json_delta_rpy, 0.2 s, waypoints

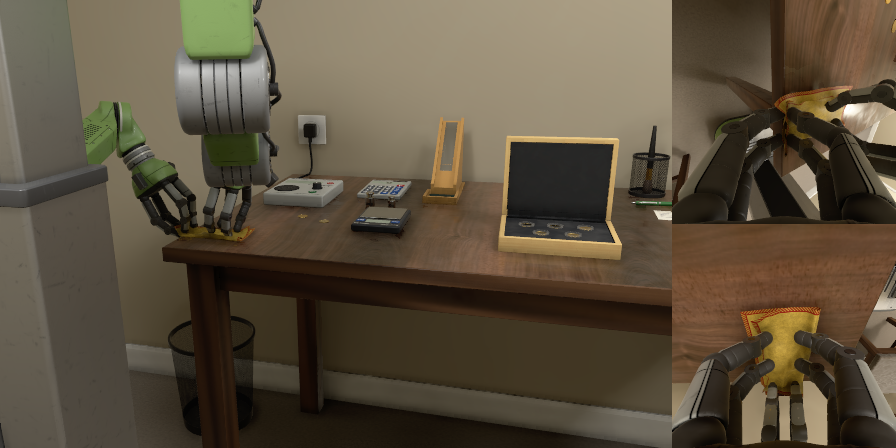R 505 33 770, 0 24 -97, -100 0 0, 23, tips 18 -20 146, 18 19 146, -18 20 147, -18 -20 146. L 508 127 764, 0 -54 -84, -1 -84 54, 0, tips 18 10 148, 18 -6 148, -18 -6 148, -18 9 148. Camera -571 -522 1113, 92 28 -28, 28 -96 -2

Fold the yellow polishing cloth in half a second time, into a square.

{"right": {"position": {"x": -0.6, "y": -0.2, "z": -1.1}, "rotation": {"roll": 0.1, "pitch": 0.0, "yaw": 0.0}, "grip": 0.21, "thumb": {"thumb_x": 0.1, "thumb_y": -0.7, "thumb_z": 0.7}, "index": {"index_x": 0.0, "index_y": 3.0, "index_z": 1.0}, "middle": {"middle_x": 0.0, "middle_y": 0.4, "middle_z": 0.1}, "ring": {"ring_x": 0.0, "ring_y": -0.9, "ring_z": 0.7}}, "left": {"position": {"x": 0.1, "y": -2.2, "z": 15.4}, "rotation": {"roll": 2.6, "pitch": 0.1, "yaw": 0.0}, "thumb": {"thumb_x": 0.0, "thumb_y": -15.2, "thumb_z": -5.9}, "index": {"index_x": 0.0, "index_y": 19.4, "index_z": -9.4}, "middle": {"middle_x": 0.0, "middle_y": 16.8, "middle_z": -9.5}, "ring": {"ring_x": 0.0, "ring_y": -18.2, "ring_z": -9.5}}}
